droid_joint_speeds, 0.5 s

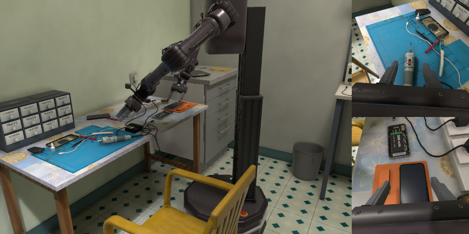R joints 20 80 -91 77 11 37 -135, 308 -431 60, 39 58 -71, 82 -57 0, 87. L joints 54 32 -97 85 -12 -70 -59, 579 156 136, 70 30 -65, 38 -92 -1, 52. Torso joints 823. Base. Camera 273 1504 603, 1 -94 -33, -100 -1 -2

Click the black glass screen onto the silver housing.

[-0.04, -0.19, 0.01, -0.26, 0.04, 0.06, 0.02, 0.21, 0.00, 0.00, 0.00, 0.00, 0.00, 0.00, 0.00, 0.53, 0.000, 0.000, 0.000, 0.000]
